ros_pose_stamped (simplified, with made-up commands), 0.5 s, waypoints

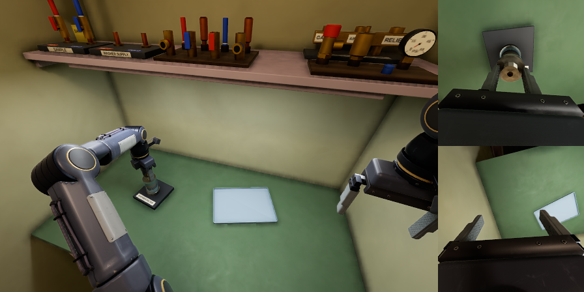R 356 -164 416, 0 0 -100, 0 100 0, 110. L 445 568 134, 0 0 -100, -26 -97 0, 43. Base. Camera 51 37 740, 73 33 -60, 41 -91 0
right_pose: {position: {x: 0.3558, y: -0.1638, z: 0.4159}, orientation: {x: -0.001, y: -1.000, z: 0.001, w: 0.001}}
right_gripper: {position: 0.1100}
left_pose: {position: {x: 0.4451, y: 0.5677, z: 0.1340}, orientation: {x: 0.991, y: -0.132, z: -0.002, w: 0.002}}
left_gripper: {position: 0.0431}
base: {forward: 0.0000, left: 0.0000, turn_left: 0.000}

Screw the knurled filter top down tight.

right_pose: {position: {x: 0.3559, y: -0.1633, z: 0.4159}, orientation: {x: -0.001, y: -1.000, z: 0.001, w: 0.000}}
left_pose: {position: {x: 0.4453, y: 0.5677, z: 0.1348}, orientation: {x: 1.000, y: -0.004, z: -0.001, w: 0.001}}
left_gripper: {position: 0.0255}
base: {forward: 0.0001, left: 0.0000, turn_left: 0.000}
